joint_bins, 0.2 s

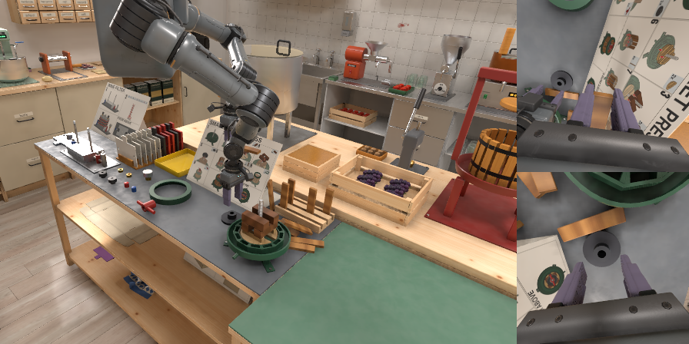R joints 58 0 -122 81 -55 -27 34, 267 19 98, 0 -1 -100, -67 -75 1, 54. L joints 65 47 -106 127 -72 -33 133, 261 200 251, 0 0 -100, 56 83 0, 29. Torso joints 747. Base. Camera 226 -1131 817, 10 88 -46, 99 -9 5

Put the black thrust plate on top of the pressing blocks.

122 124 125 117 134 129 122 146 128 128 128 128 128 128 128 0 128 128 128 128
